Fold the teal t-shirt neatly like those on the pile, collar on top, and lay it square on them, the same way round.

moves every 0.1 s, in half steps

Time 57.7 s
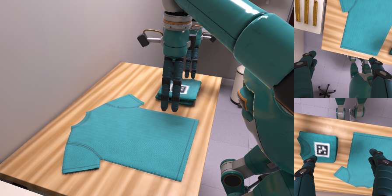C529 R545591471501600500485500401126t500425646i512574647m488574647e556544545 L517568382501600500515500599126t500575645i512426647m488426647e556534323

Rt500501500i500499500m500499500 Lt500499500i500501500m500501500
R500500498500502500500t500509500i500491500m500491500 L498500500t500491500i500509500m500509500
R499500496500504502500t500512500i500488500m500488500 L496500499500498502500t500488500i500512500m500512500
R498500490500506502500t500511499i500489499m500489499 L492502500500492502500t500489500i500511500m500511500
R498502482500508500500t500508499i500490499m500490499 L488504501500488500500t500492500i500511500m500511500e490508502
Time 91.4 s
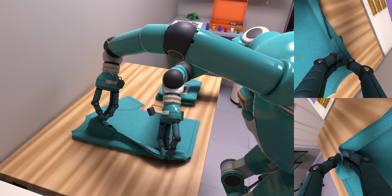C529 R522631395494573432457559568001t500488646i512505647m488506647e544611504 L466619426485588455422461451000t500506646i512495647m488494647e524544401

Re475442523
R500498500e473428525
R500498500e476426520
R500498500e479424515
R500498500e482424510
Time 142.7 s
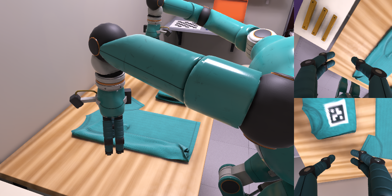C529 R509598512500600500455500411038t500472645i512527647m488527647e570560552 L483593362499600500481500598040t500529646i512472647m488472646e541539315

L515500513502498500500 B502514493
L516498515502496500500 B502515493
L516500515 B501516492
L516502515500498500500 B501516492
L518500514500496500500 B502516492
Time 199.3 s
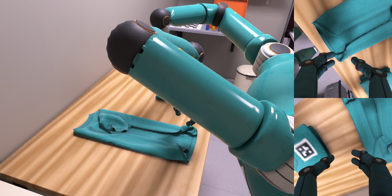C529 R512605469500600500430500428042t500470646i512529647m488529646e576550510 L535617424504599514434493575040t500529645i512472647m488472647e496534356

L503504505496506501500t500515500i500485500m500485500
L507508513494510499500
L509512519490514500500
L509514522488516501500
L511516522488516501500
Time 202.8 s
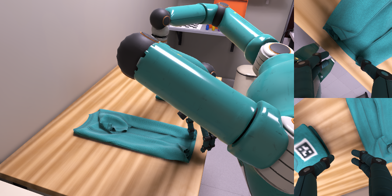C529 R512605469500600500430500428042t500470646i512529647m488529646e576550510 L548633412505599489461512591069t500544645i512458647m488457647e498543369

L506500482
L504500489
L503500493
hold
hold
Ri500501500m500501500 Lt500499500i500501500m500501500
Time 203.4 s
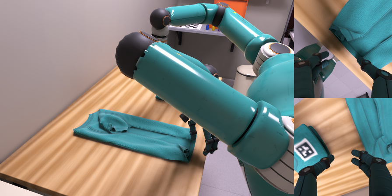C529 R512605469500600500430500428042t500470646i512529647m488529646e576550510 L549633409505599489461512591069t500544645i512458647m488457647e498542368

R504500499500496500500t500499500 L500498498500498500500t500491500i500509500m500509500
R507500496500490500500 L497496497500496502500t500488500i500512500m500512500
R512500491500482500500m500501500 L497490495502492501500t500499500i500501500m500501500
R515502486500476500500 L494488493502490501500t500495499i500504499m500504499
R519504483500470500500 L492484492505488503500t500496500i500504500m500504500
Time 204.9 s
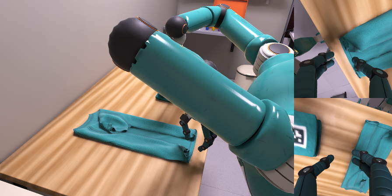C529 R526609456500600500500500400044t500469646i512530647m488530646e578551511 L542626403502600498433503574043t500531646i512470647m488471647e496532356

R518510479500466500500 L484498494500482502500
R518510479500466500500 L484498494502484501500
R515510478500468500500 L484498492502484501500
R515512478500468500500 L484498494502482501500
R515512478500468498500e488500495 L484498494500484502500
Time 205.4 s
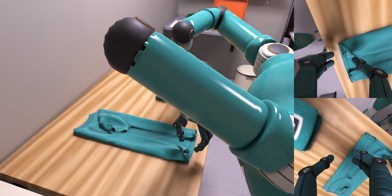C529 R531612450500600500531500405044t500469646i512530647m488530646e576553511 L537625401500600499421501562043t500531646i512470647m488471647e495531351

R515512478500466498500e488498495 L486498495500484500500
R515512478500468500500 L486498495502484500500
R515516476500468500500 L489500496500486500500
R513516476500468500500 L489500496500488500500
R513518476500468500500 L491500498500488500500
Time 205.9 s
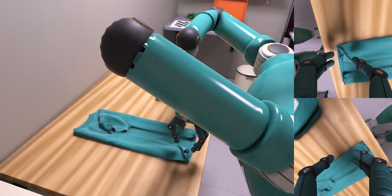C529 R535616444500600500559500419044t500469646i512530647m488530646e572554510 L534625400500600500414500550043t500531646i512470647m488471647e494531347

R512518474500470500500 L493500497500488500500
R512518474500470500500 L494502499500488500500
R511520477500468500500 L492504500500490500500
R510522475500468500500 L494506499500490500500
R510522475500470500500 L494506499500490500500
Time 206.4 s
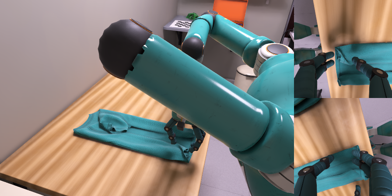C529 R538621437500600500580500440044t500469646i512530647m488530646e566557507 L532626400500600500409500541043t500531646i512470647m488471647e494531346

R510522475500470500500 L496506499500490500500
R510522475500470500500e474510484 L496506499500492500500
R509520477500474500500e476506485 L496506499500494500500e505494503
R506516480500478500500 L496506501500494502500e503496503
R505512486500482500500 L499504502e501500504
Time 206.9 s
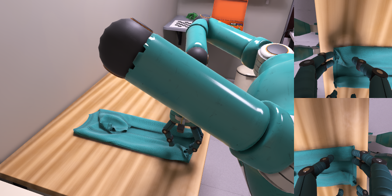C529 R541627430500600500593500462044t500469646i512530647m488530646e559560503 L531627399500600500406500534043t500531646i512470647m488471647e494531346

R504508491500488500500 L500504500500498500500
R503504495
hold
hold
hold
R496504501 L498504500
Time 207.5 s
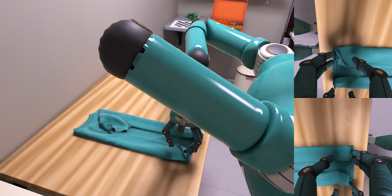C529 R541628429500600500595500467044t500469646i512530647m488530646e558561503 L531628399500600500406500533043t500531646i512470647m488471647e494531347

R494506501 L495508503
R494510501 L491512504
R492514500 L489514505
R492516500 L491514506
R492516502 L493514504
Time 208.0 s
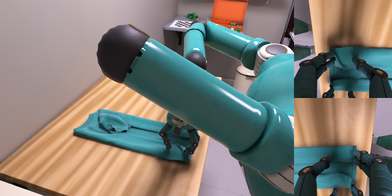C529 R539631429500600500594500467044t500469646i512530647m488530646e557564502 L529631401500600500406500533043t500531646i512470647m488471647e493534347

R496516501 L494514501
R498514500 L496514501
R500514500 L498514500
R500516500 L500514500
R500516500 L500514502
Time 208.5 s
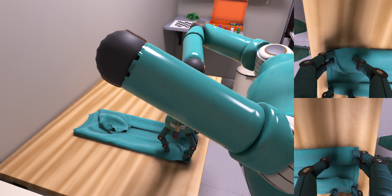C529 R539635430500600500595500467044t500469646i512530647m488530646e556566502 L528635401500600500406500533043t500531646i512470647m488471647e492536349

R500514500 L500512502
R500512500 L500510500
R500512500 L500508500
Lm500499500
Ri500501501
Rt500501500m500501502 Li500498501m500498501
Ri500502501
Rt500505500i500497501m500498502 Lt500496500i500503501m500503501
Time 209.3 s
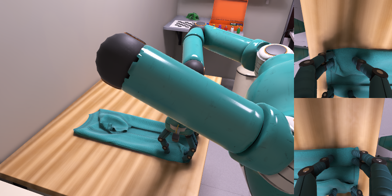C529 R539636429500600500595500468043t500469646i512529646m488529646e556567503 L528636401500600500406500533043t500531646i512471646m488471646e491538349

R497510503i500496501m500496501 L496506501t500495500i500504500m500504500
R493510504t500505500 L494506501t500495500i500505500m500505500
R491508504t500506500i500495500m500495500 L492506502t500495500i500505500m500505500
R491508504i500495500 L490506502t500495500i500505500
R491508504t500506500i500495500m500496500 L492506502t500495500i500504500m500504500
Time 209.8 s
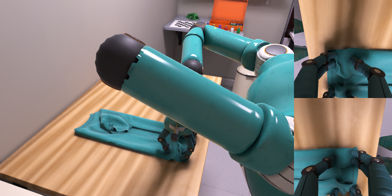C529 R538636430500600500595500468032t500476646i512525647m488526646e557567503 L527636401500600500406500533032t500525646i512476646m488475646e491538349

R493508504t500506500i500495500m500496501 L492506502t500495500i500504500m500504500
R493508504t500506500i500495500 L492506502t500495500i500504500m500504500
R493508504t500506500i500495500m500496501 L492506502t500495500i500504501m500504501
R493508506t500506500i500495500m500495500 L492506502t500495500i500504501m500504501
R493508506t500506500i500495500 L492506502t500495500i500504500m500504500
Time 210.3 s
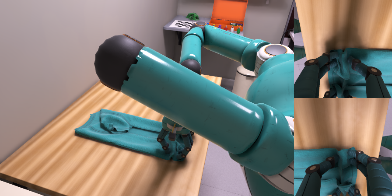C529 R536636430500600500595500467020t500483646i512519647m488521646e557567503 L526636402500600500406500533021t500518646i512480647m488479647e491538349

R493508504t500506499i500495500m500495500 L492506502t500495500i500506500m500505500
R493508504t500506499i500495500 L492506502t500494500i500506500m500506500
R493508504t500506500i500495500 L492506502t500494500i500505500
R493508506t500505500i500495500m500496501 L492506500t500494500i500506500m500506500
Rt500505500i500495500 L494508499t500493500i500506500m500506500
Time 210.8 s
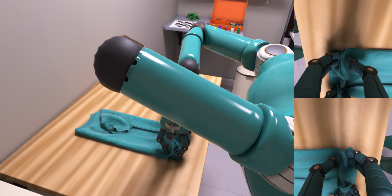C529 R535636431500600500595500467009t500490646i512513647m488518646e557567503 L524636402500600500406500533010t500512646i512486647m488483647e491538348

R497508503t500506499i500494500m500495500 Lt500493499i500506499m500507499
Rt500502500i500494500m500500499 Lt500498499i500507499m500502499
Rt500501499i500493499m500501500 Lt500493497i500505498m500505498
Rt500507497i500495498m500496499 Lt500486494i500510496m500511496
Rt500514493i500490495m500490497 Lt500480490i500515493m500516494
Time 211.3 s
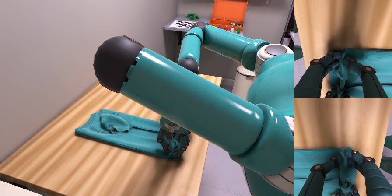C529 R535636431500600500594500467005t500492646i512511647m488517646e557567503 L524636402500600500406500533004t500509646i512489647m488485647e491538348

Rt500520490i500485493m500485495 Lt500479488i500517492m500517493
Rt500520489i500484493m500485495 Lt500480489
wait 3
R499504502 L498504499
R499502502 L496500501
R497494503 L494494501
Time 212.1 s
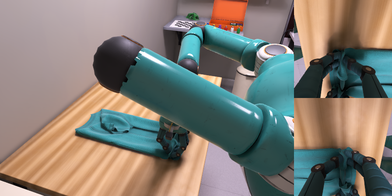C529 R534636431500600500595500467002t500493645i512510647m488514645e557567503 L523636403500600500406500533003t500508645i512489647m488486647e491538348

R495486503 L494486501i500516493e505486497
R491480504 L492478502
R489474505 L489472505
R485470506 L487470505
R483466506 L485468506
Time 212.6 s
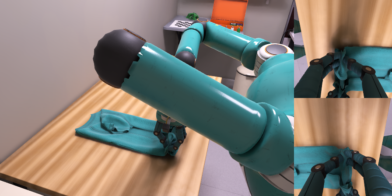C529 R531629432500600500595500467001t500493645i512510647m488513645e557564503 L521629404500600500406500533003t500508645i512489647m488486646e492535345

R481466509 L483466506
R480466509 L479466507
R478468509 L477468507
R476468510e501478498 L478470509e502496491
R475470508 L476470510e504490491
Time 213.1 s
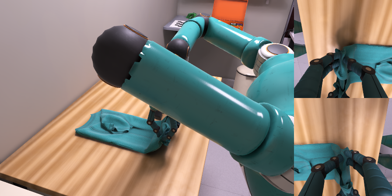C529 R525620435500600500594500467001t500493645i512510647m488513645e558559503 L515620406500600500406500533003t500508645i512489647m488486646e492532341

R474470510 L474470510
R472472511 L473472508
R468472512 L470472511
R466472512 L464472513
R462470515 L462472515
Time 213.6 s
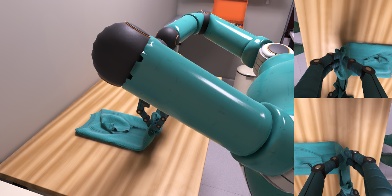C529 R517612438500600500594500467001t500493645i512510647m488513645e558555502 L506612409500600500406500533003t500508645i512489647m488486646e493531339

R461472516 L462472515
R461474516 L461474516
R461478516 L458478514
R461480516 L458482514
R462486515 L461486516
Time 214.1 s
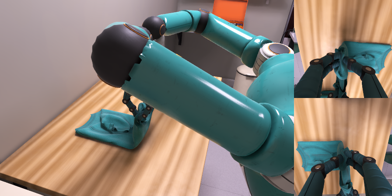C529 R506606442500600500594500467001t500493645i512510647m488513645e555554499 L495606413500600500406500533003t500508645i512489647m488486646e492532339

R462492515e489496490 L464492515
R464500515e492494492 L466500514
R468506512 L466506512
R470512511 L468512512
R470518513 L468516512
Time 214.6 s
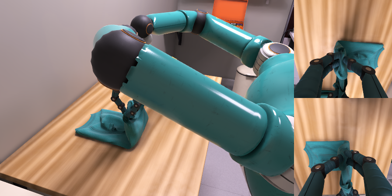C529 R496607445500600500594500467001t500493645i512510647m488513645e552554497 L486607416500600500406500533003t500508645i512489647m488486646e491534343

R470522513 L470522511
R470522511 L470524511
R470524511 L470526511
R472526511 L472526511
R472526511 L472526511e498514517
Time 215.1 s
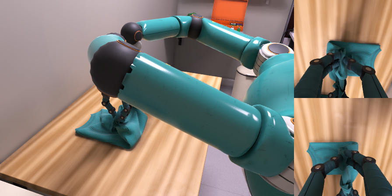C529 R488614448500600500594500467001t500493645i512510647m488513645e549558495 L478614419500600500406500533003t500508645i512489647m488486646e490540347

R472524511 L472524511
R472522511 L472520511
R474520512 L472520511
R474518510 L474520510
R474520510 L474518510
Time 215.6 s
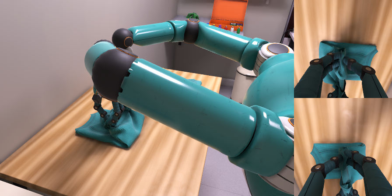C529 R481620451500600500594500467001t500493645i512510647m488513645e546562492 L470620422500600500406500533003t500508645i512489647m488486646e489545351

R474520510 L473518508
R474518510 L473520508
R476518510 L476518510
R478516509 L478518509
R479516507 L479516507
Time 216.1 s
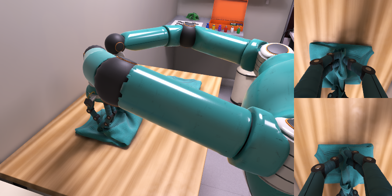C529 R474625454500600500594500467001t500493645i512510647m488513645e542565489 L464625425500600500406500533003t500508645i512489647m488486646e489550356

R481514507 L481514507
R485512506 L483510506
R489508505 L487508505
R493506504 L493506504
R496504501 L496504501
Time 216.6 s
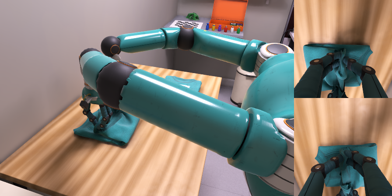C529 R471627455500600500594500467001t500493645i512510647m488513645e540567486 L460627426500600500406500533003t500508645i512489647m488486646e489554358

R498502500 L498502500
hold
hold
R496500501 L496500501
R492502502 L492502502
R489502505 L489502505
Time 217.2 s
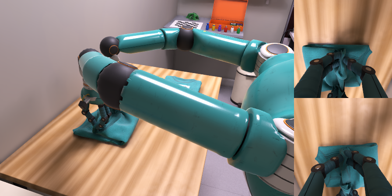C529 R470628455500600500594500467001t500493645i512510647m488513645e540567485 L459628426500600500406500533003t500508645i512489647m488486646e489554359

R485504508 L487504505
R483504506 L485504506
R482504504e488498484 L482504504
R483502506e490496486 L482502504
R483502506e490500486 L485502506
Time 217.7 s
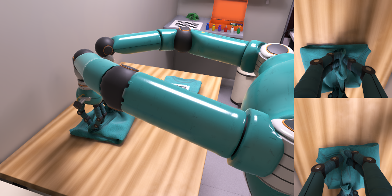C529 R465629457500600500594500467001t500493645i512510647m488513645e537568482 L455628428500600500406500533003t500508645i512489647m488486646e490557363

R483504506e488504484 L483502506
R483504506e490502484 L484504504
R487502505 L489504505
R491502504 L491502504
R495502503
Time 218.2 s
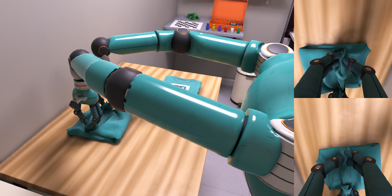C529 R462629458500600500595500467001t500493645i512510647m488513645e535568478 L451629429500600500406500533003t500508645i512489647m488486646e491560366

hold
hold
hold
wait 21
R502496500 L500496500
R504490499 L502490500
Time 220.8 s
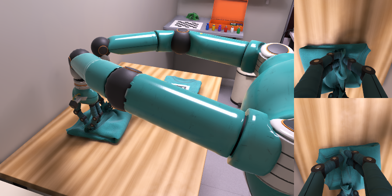C529 R462629458500600500595500467001t500493645i512510647m488513645e535568478 L451629429500600500406500533003t500508645i512489647m488486646e492560367

R504482499 L505482497
R508474498 L509474496
R512468497 L514468497
R516462496 L518464496
R517460494 L521460493
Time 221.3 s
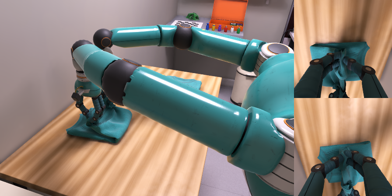C529 R465620457500600500594501467001t500493645i512510647m488513645e537564481 L455620428500600500406500533003t500508645i512489647m488486646e491554363

R519458495 L523458493
R523462494 L525460494
R525462494 L525464494
R527466492 L527466492
R527470492 L529470491
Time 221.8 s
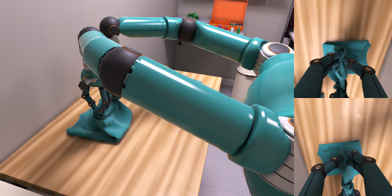C529 R471610456500600501594501467001t500493645i512510647m488513645e540559485 L462610426500600500406500533003t500508645i512489647m488486646e491546358

R531472491e517480519 L533472490
R533472492e521478518 L537472489
R537474489 L538472489
R538476489 L540476488
R540478488 L540478488
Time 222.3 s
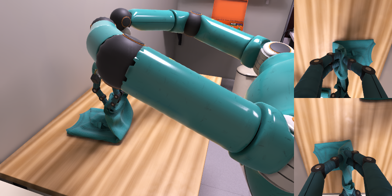C529 R481603453499600501594501467001t500493645i512510647m488513645e546555490 L472603423500600500406500533003t500508645i512489647m488486646e491539351

R542482488 L540482488
R540486488 L540486488e508476484
R538492489e520488516 L540492488
R540498488 L540498488
R538500489 L541500490
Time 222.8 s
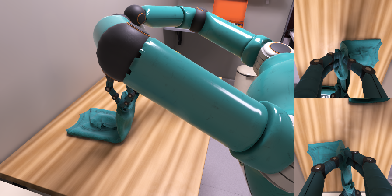C529 R492600450499600501594501467001t500493645i512510647m488513645e551552495 L483601420500600500406500533003t500508645i512489647m488486646e493533346

R538510489 L541508490
R538512489 L540510488
R539514491 L540514488
R538516489 L538516489
R535516490 L537516489
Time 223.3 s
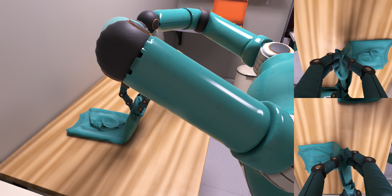C529 R503604447500600501594501467001t500493645i512510647m488513645e556553500 L494604417500600500406500533003t500508645i512489647m488486646e493531344

R533516490 L535516490
R529516493 L531514493
R529516493 L529514493
R527516492 L527516494
R525514492 L523516493
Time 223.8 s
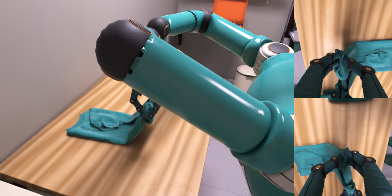C529 R510608445500600500594501467001t500493645i512510647m488513645e559555503 L502608415500600500406500533003t500508645i512489647m488486646e493531343

R523516493e510498506 L523516493
R521516495 L523516493
R519514495 L519514493
R518514496 L516514496
R514514497 L514514497
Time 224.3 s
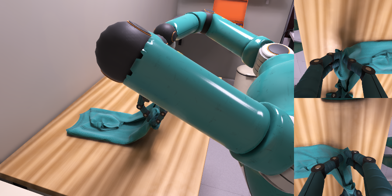C529 R516612444500600500594500467001t500493645i512510647m488513645e561555504 L507612413500600500406500533003t500508645i512489647m488486646e493531343

R510510498 L510512498e502494501
R505506497 L506508499
R503506497 L504504499
R502504500
hold
hold
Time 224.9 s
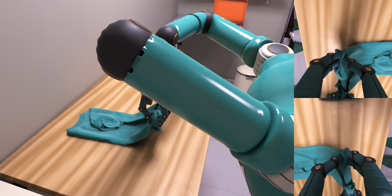C529 R517614443500600500594500467001t500493645i512510647m488513645e562556505 L509614413500600500406500533003t500508645i512489647m488486646e493531344

hold
R496498501 L498498500
R494498501 L494496501
R490496502 L490494502
R486494503 L484492504
R481492505 L481488507
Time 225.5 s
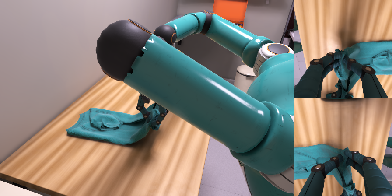C529 R515613444500600500594500467001t500493645i512510647m488513645e561556504 L506613413500600500406500533003t500508645i512489647m488486646e493531343

R479492507 L479488507
R477494507 L477490506
R475496506 L475490506
R475496506 L473492506
R475498508 L473494506
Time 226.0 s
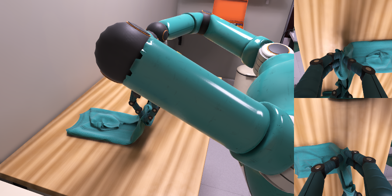C529 R509611445500600500595500467001t500493645i512510647m488513645e559556502 L500610415500600500406500533003t500508645i512489647m488486646e493532343

R473498508 L473494508
R471500509 L471496509
R471500509 L471498507
R471502509 L471498507
R471502507 L471496509
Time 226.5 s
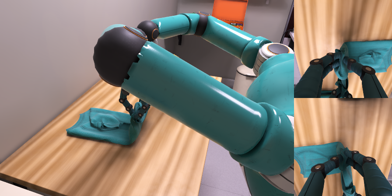C529 R501611448500600500594500467001t500493645i512510647m488513645e556557500 L492609417500600500406500533003t500508645i512489647m488486646e492534344

R469502507e487498489 L469496509
R467500510e487498489 L469498507
R467502510e485500487 L467500508
R467504508 L465502510
R465510510 L465508510
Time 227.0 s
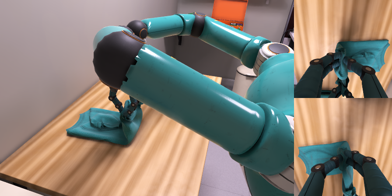C529 R492612450500600500594500467001t500493645i512510647m488513645e552557497 L483608420500600500406500533003t500508645i512489647m488486646e491536347

R465516510 L463516509
R465518510 L461520509
R463524509 L461524509
R463528511 L462528511
R467528510 L463528511
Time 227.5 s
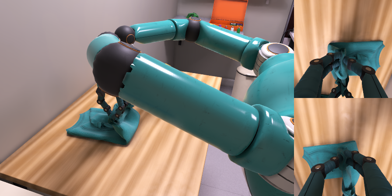C529 R482618452500600500594500467001t500493645i512510647m488513645e547561493 L473614422500600500406500533003t500508645i512489647m488486646e490542351

R471524509 L469526509
R479518505 L479520505
R486510503 L486512503
R494504501 L494504501
hold
